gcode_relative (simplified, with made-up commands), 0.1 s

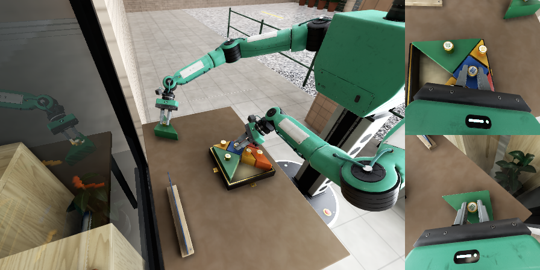R 811 -363 71, 37 56 -74, 83 -56 -1, 24. L 529 -74 78, 65 -22 -73, -31 -95 1, 24. Base. Camera 881 412 682, -25 -68 -68, -94 35 0

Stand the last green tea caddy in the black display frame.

T1 G91 G1 X0.0 Y0.0 Z0.0 A0.0 B0.0 C0.0 S0.0
T2 G91 G1 X0.0 Y0.0 Z0.0 A0.0 B0.0 C0.0 S37.6
